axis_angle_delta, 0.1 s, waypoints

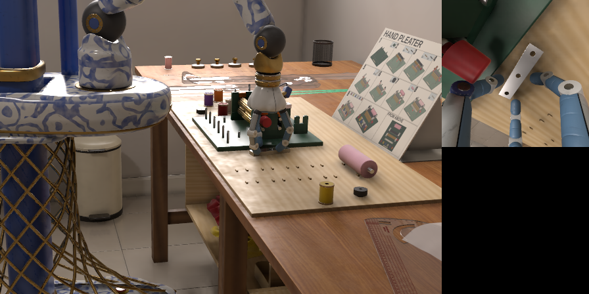R 467 -214 833, -1 2 -100, 39 -92 -2, 48, tips 0 -28 146, 29 17 146, -29 17 147. Base. Camera 325 -1908 1338, 2 96 -29, 100 -2 2

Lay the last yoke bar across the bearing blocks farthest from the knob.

position: 0.0 -0.1 -1.0; rotation: -0.29 -0.51 0.81 0.5; gripper: 4.8; thumb: 0.0 0.0 0.0; index: 0.0 0.0 0.1; middle: 0.0 0.0 0.0
base: 0.0 0.0 0.0
